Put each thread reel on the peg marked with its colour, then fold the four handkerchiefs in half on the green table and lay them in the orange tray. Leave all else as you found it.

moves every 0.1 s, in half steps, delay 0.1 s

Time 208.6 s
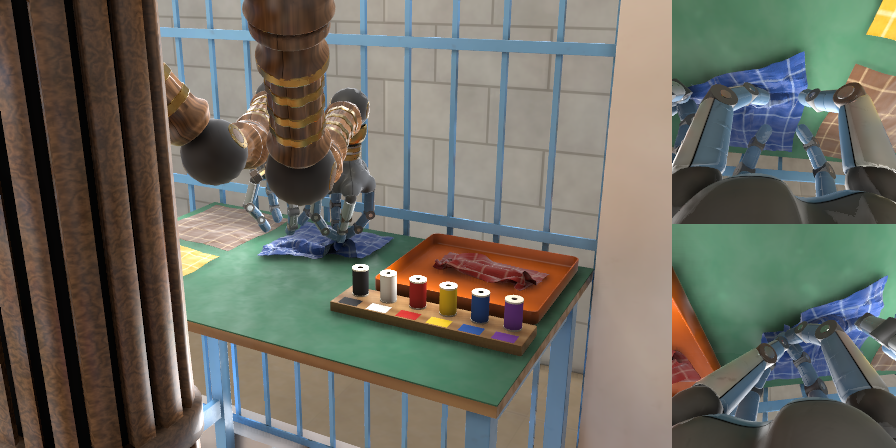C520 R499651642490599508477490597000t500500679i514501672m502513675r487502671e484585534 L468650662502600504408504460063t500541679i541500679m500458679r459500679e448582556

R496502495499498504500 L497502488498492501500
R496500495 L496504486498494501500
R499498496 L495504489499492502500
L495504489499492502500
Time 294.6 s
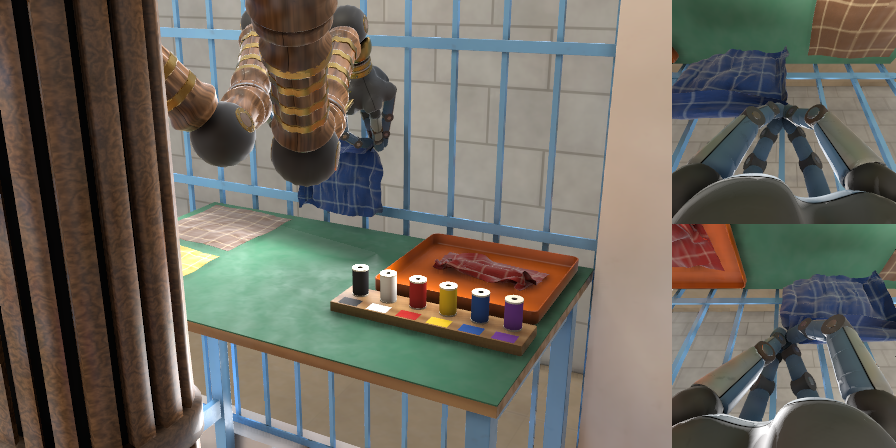C520 R521604664522590538472469591000t500492683i518500668m503504681r490500684e486579541 L477604690523590538407532482002t500508679i510500681m499486679r490497679e451577566

hold
hold
hold
hold
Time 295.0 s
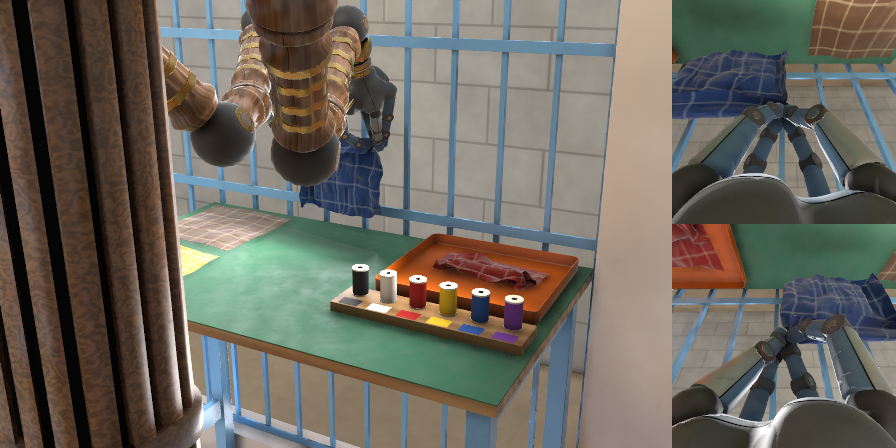C520 R521604664522590538472469591000t500492683i518500668m503504681r490500684e486579541 L477604690523590538407532482002t500508679i510500681m499486679r490497679e451577566

hold
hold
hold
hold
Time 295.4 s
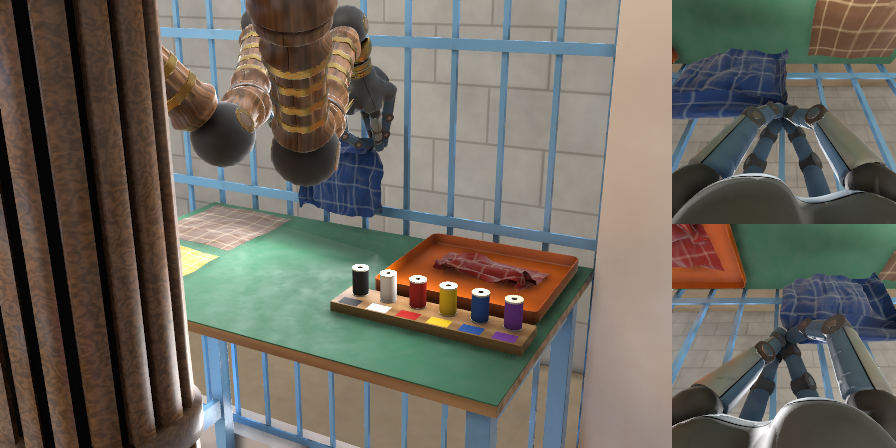C520 R521604664522590538472469591000t500492683i518500668m503504681r490500684e486579541 L477604690523590538407532482002t500508679i510500681m499486679r490497679e451577566

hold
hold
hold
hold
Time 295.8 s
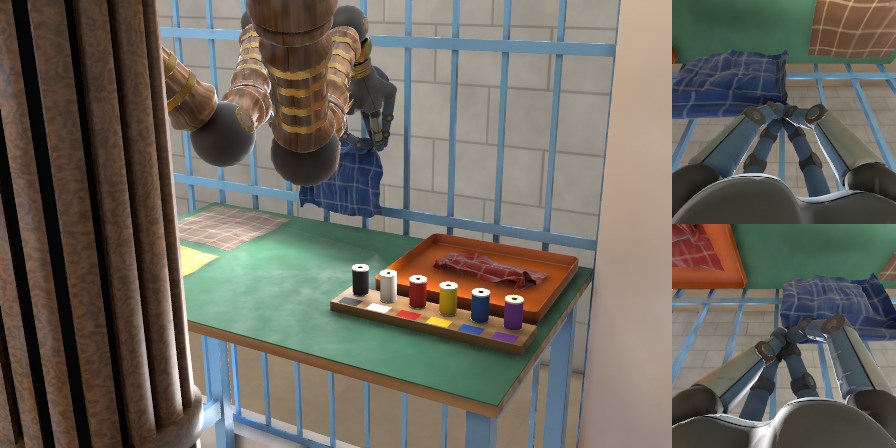C520 R521604664522590538472469591000t500492683i518500668m503504681r490500684e486579541 L477604690523590538407532482002t500508679i510500681m499486679r490497679e451577566

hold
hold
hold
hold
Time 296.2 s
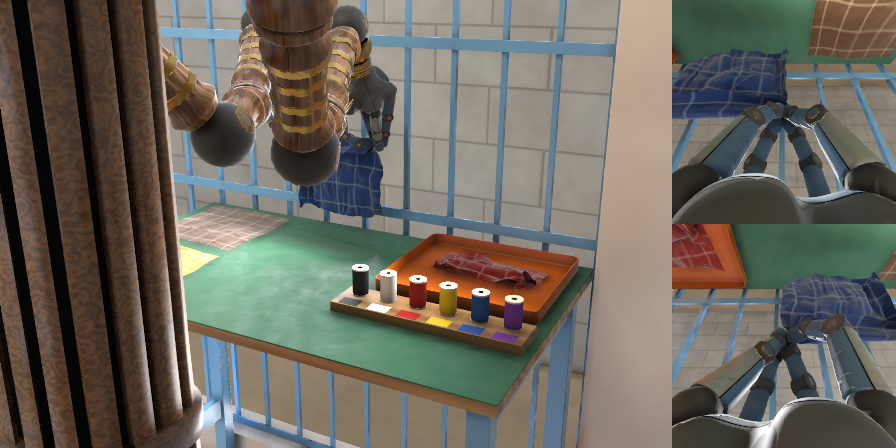C520 R521604664522590538472469591000t500492683i518500668m503504681r490500684e486579541 L477604690523590538407532482002t500508679i510500681m499486679r490497679e451577566

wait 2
R502502501 L502502501
R506508507 L504508507
R509514512 L508514512
R512518513 L510520514e508488514
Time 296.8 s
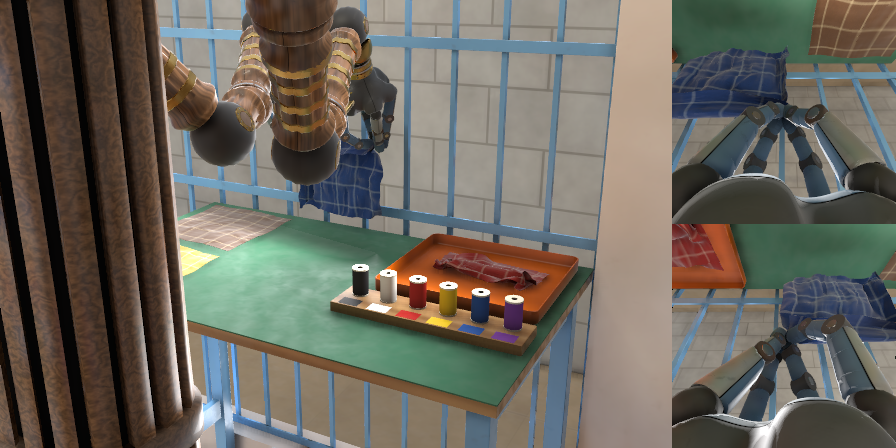C520 R522605665522590537472469591000t500492683i518500668m503504681r490500684e487578542 L478605692523590538407532482002t500508679i510500681m499486679r490497679e451576567

R514524513 L509524516
R511528511 L508528512
R508528506 L504528507
R502528501 L500526500
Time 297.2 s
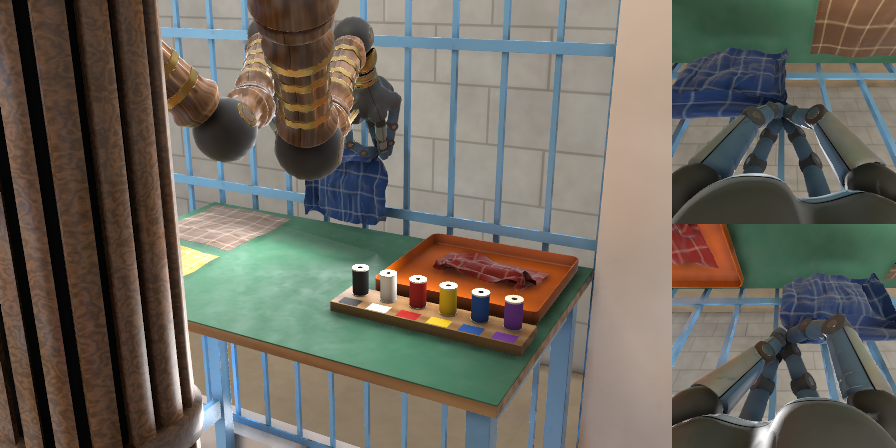C520 R524611669522590537472469591000t500492683i518500668m503504681r490500684e488577543 L480612695523590538407532482002t500508679i510500681m499486679r490497679e451575568

R497528490 L494526493
R493526483 L492526486501500502500
R490524480500500500500 L488524480
R490524480498500501500 L488524478499500502500
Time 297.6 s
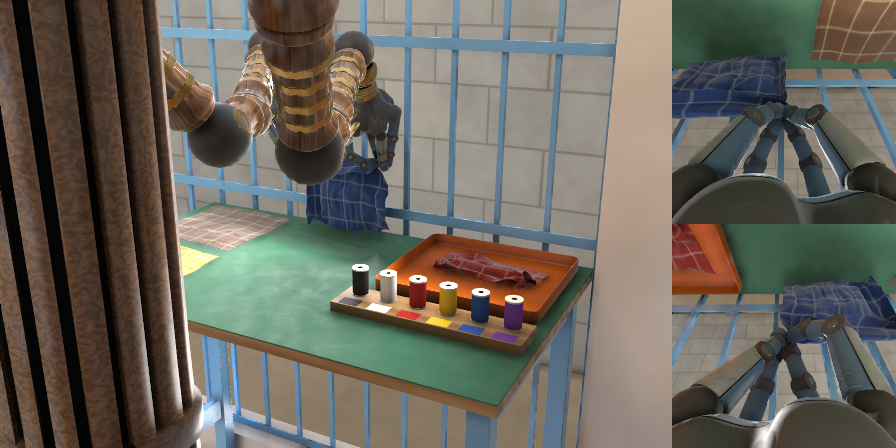C520 R523618667522590537472469591000t500492683i518500668m503504681r490500684e488580540 L479618694523590538407531482002t500508679i510500681m499486679r490497679e448579566

R487526476 L486526479
R487526475498500501500 L485526477498500501500e493510489
R487526475496500501500 L484526473496500501500
R489524474497500503500 L484524473497500503500
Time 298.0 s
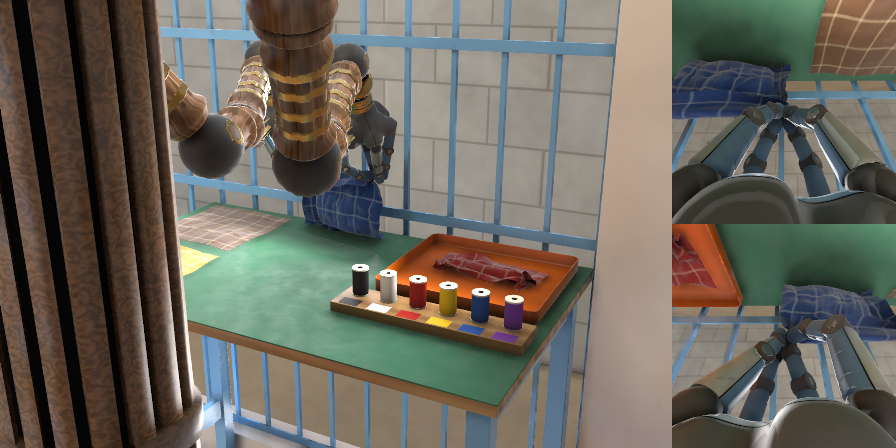C520 R520624662522591536473470592000t500492683i518500668m503504681r490500684e487583536 L476624689522591536406530482002t500508679i510500681m499486679r490497679e445582562

R487524475497500503500 L483524476
R487526475e491508490 L485526475497500503500
R486526473496500501500 L484526473
R484524473497500503500 L482526474497500503500
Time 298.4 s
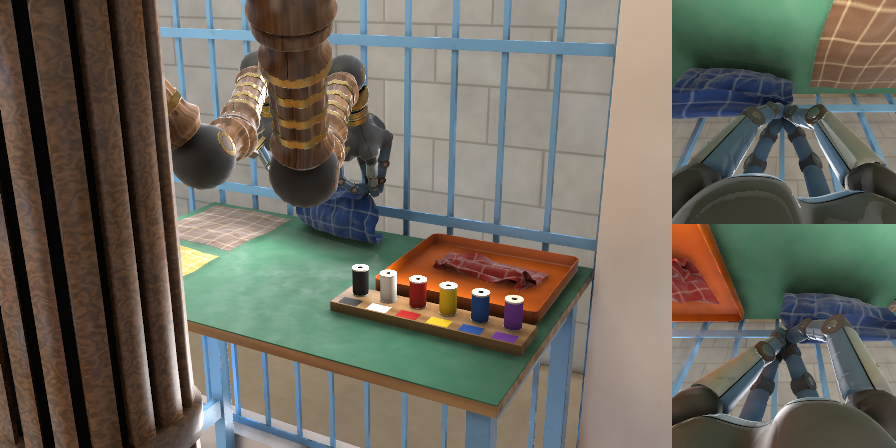C520 R517630657520592534473472592000t500492683i518500668m503504681r490500684e485586532 L473630684521592534406528481002t500508679i510500681m499486679r490497679e441586558

R486524473497500503500 L484524473497500503500
R486524473496500501500 L482524472497500503500
R484526471496500501500 L481526470497500503500
R483526469495500504500 L481526470495500504500
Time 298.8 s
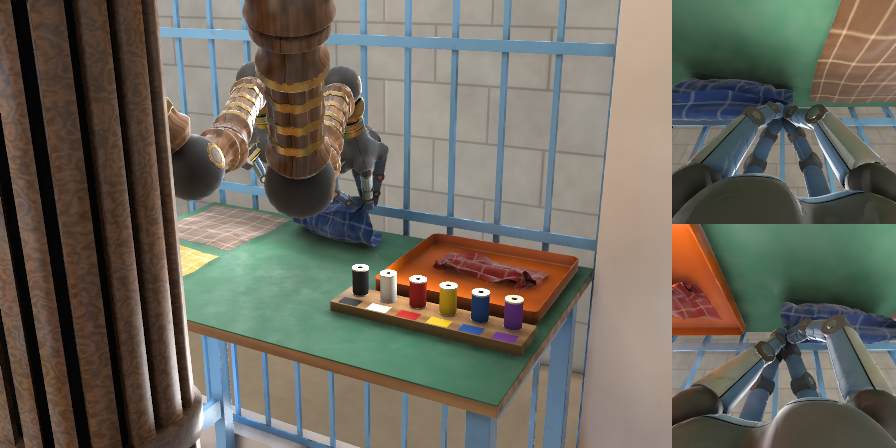C520 R514636652519593531474474593000t500492683i518500668m503504681r490500684e484589527 L470636679519593532405526481002t500508679i510500681m499486679r490497679e436590554

R483524469 L482526472e491508490
R486524471497500503500 L482526472497500503500
R486526471495500504500 L483526469495498504500
R486526471 L481524470
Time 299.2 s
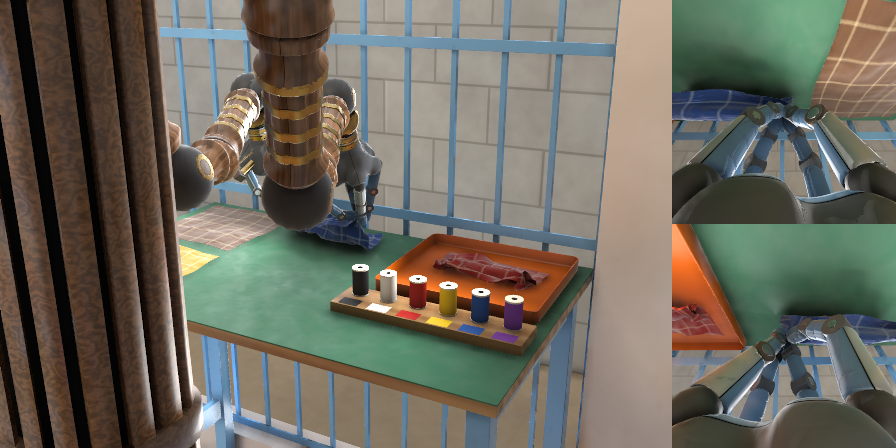C520 R510642646517594528474477594000t500492683i518500668m503504681r490500684e483592523 L466642672517594529405524480002t500508679i510500681m499486679r490497679e433592551

R483526469496500501500 L479526470497500503500
R484524471496500501500 L481526470495500504500
R484524471497500503500i492500496 L482524472495500504500
R484526471495500504500 L484524471
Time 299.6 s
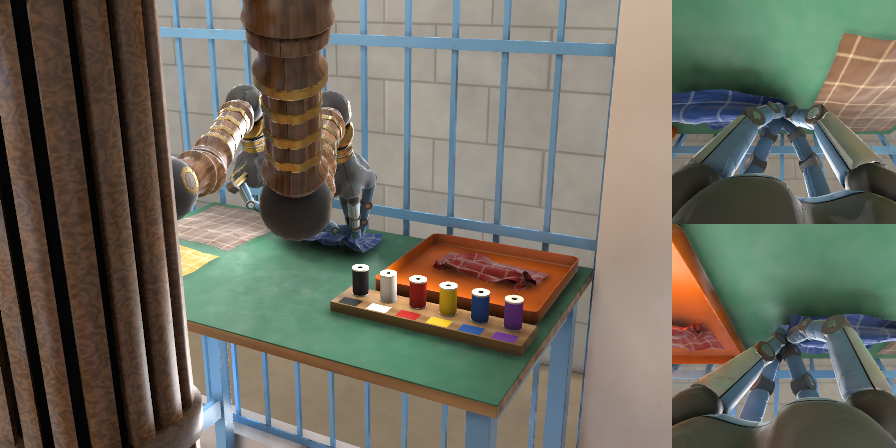C520 R506648639516595526474479594000t500492683i518500668m503504681r490500684e483594517 L462648666516595526405521478002t500508679i510500681m499486679r490497679e426596547

R486522471495500504500 L483524469497500503500
R486522471 L482522472495500504500
R486520473497500503500 L482520474495500504500
R487516475495500504500 L484518473e488504493
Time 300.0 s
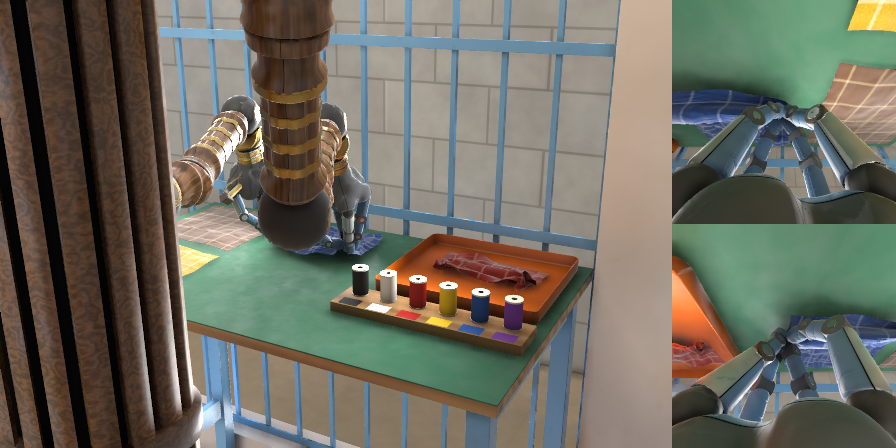C520 R502654633513597522475481595000t500492683i518500669m503504681r490500684e483596513 L458654660513597522404518478002t500508679i510500681m499486679r490497679e420599544

R487514475 L485514475497500503500e490504492
R487514476496500501500 L485512475495500504500
R490510480496500501500 L486510479
R491506484497500503500 L489508482496500501500
